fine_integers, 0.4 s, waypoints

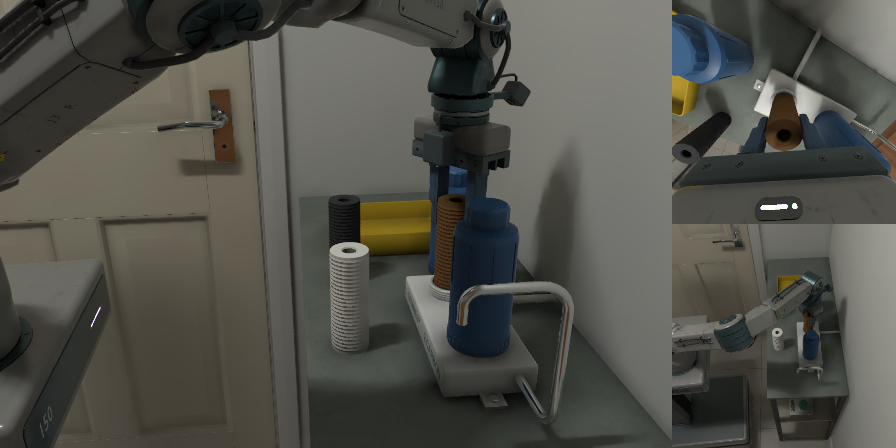R 624 92 994, 0 -1 -100, 48 -88 1, 43. Base. Camera 393 -563 1260, 12 92 -37, 99 -13 -2
62440,9154,99445,30363,7795,-37,4341,0,0,0

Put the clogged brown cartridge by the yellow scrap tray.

62379,9468,102130,30362,7793,-30,3764,-22,0,0
